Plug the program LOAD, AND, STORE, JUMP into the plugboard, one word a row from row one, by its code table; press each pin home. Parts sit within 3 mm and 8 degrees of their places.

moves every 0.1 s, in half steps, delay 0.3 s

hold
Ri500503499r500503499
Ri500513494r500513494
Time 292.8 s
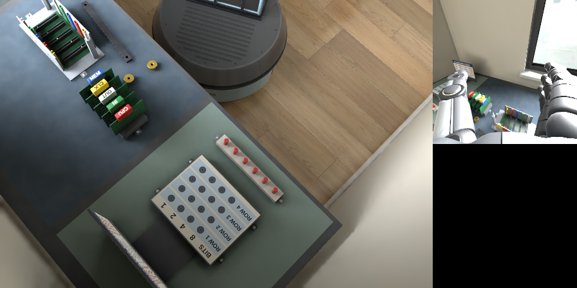C572 R423650413463507407408505538152t500408676i530590678m500590678r470590678e399543501

Ri500520490r500520490
Ri500528482r500528482
Ri500522485r500522485
Ri500515489r500515489
Ri500507494r500507494
hold
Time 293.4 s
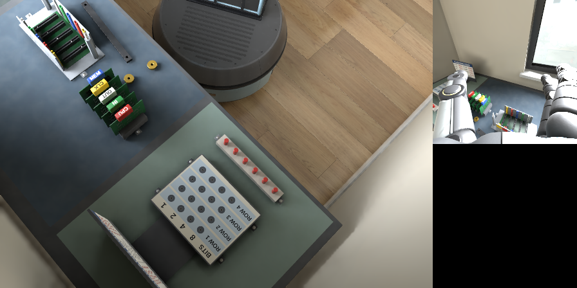C572 R423650413463507407408505538152t500407676i530614666m500590678r470614666e399543501

hold
R501510487503500499500t500504500m500497500
R500524465507498499500t500507500m500493500
R503542440511496500500t500510500m500490500
R508554423515494500500t500511500m500489500
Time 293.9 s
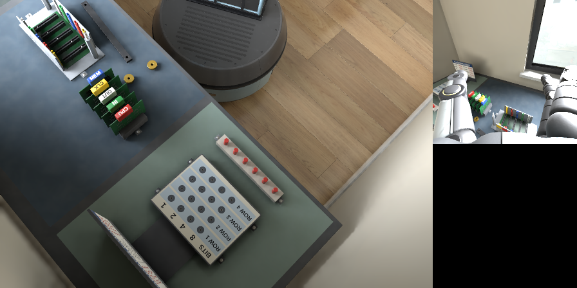C572 R423650413463507408408505538152t500407676i530620661m500590678r470620661e399543501

R515560412518494499500t500510499m500490499
R519562408521496498500t500508499m500490499
R526560407521496498500t500506500m500490500
R532558407521494498500t500506500m500489500
R540554409521494498500t500507500m500489500
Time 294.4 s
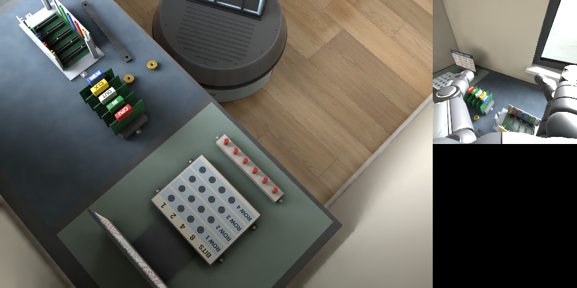C572 R425662395467517407406502534129t500422676i530620661m500574678r470620661e399548486

R547552409522496499500t500508500m500488500
R555548411521496498500t500508499m500488500
R560544413521494498500t500508499m500488500
R566540420520494500500t500508500m500488500
R569536423520494500500t500509500m500489500
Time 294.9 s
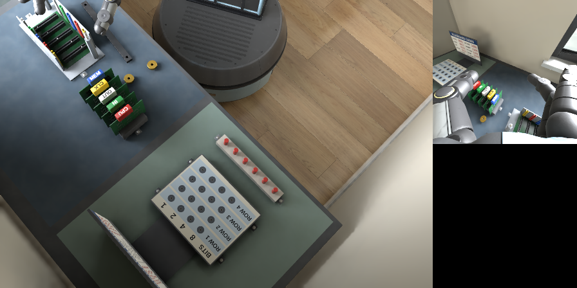C572 R434677371471533410405497530104t500431676i530620661m500558678r470620661e403553462

R575536428518496499500t500509500m500488500
R576534433518496499500t500510500m500488500
R579532441516496498500t500510500m500488500
R578530447516496498500t500510500m500488500
R577528453516496498500t500511500m500488500
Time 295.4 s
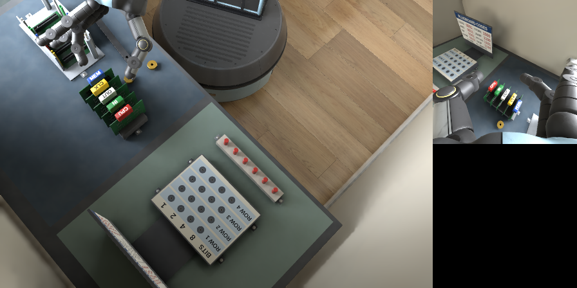C572 R452688351475547415403494525075t500443676i530620661m500541678r470620661e413556437

R576528457515496500500t500511500m500495500
R573530462513496499500t500512500m500495500
R573532469512496499500t500512500m500497500
R569532473512496499500t500512500
R567532477512496499500t500512500
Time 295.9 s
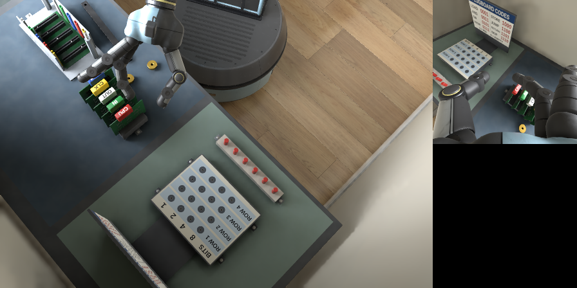C572 R473697338479559422402491520044t500459676i530620661m500526678r470620661e430558415

R564532478509496500500t500505499i500504496m500491498r500504496
R560534483509498500500t500517494i500501499m500471488r500501499
R557534486509498500500t500502500i500505496m500501500r500505496
R551532488507498499500t500504499m500501500
R548530491507498499500t500497503i500505496m500517506r500505496
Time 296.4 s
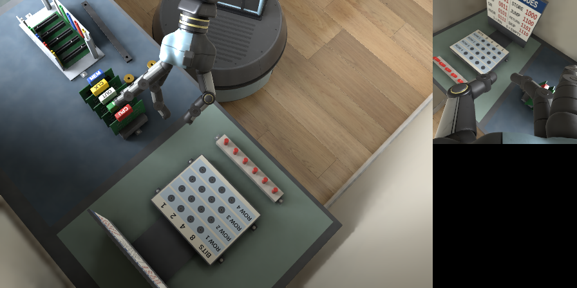C572 R489705332482565426402491516024t500472676i530620661m500519677r470620661e440562405

R545530492506498501500i500504496r500504496
R543528493506498501500i500502498r500502498
R540528494504498500500
R537526496504498500500i500501499r500501499
R534526498504498500500
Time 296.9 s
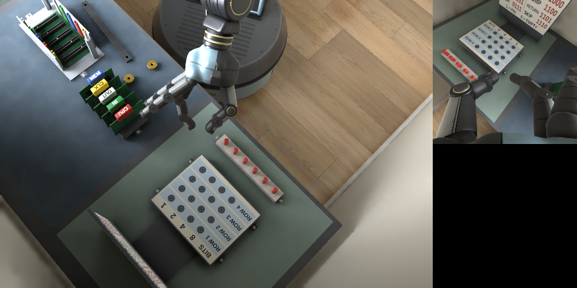C572 R501713330483569430402490514023t500475676i530623658m500521678r470623658e450568397

R532522497504498500500
R529520498
R525518498503500499500
R521516498503500499500
R518514499503500499500
